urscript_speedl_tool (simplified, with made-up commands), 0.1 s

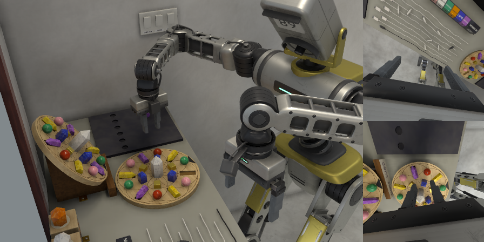R -125 786 1134, 0 100 0, 85 0 53, 33. L 118 598 608, 0 100 0, -60 0 80, 110. Base. Camera 1728, -2 56 83, 100 3 0

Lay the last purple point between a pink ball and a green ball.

right: speedl(in_tool([0.201, 0.080, -0.019, 0.00, 0.00, 0.00]), a=5)
right: rq_move(177)
left: speedl(in_tool([0.000, 0.000, 0.000, 0.00, 0.00, 0.00]), a=5)
left: rq_move(0)
set_base([0.000, 0.000, 0.00])
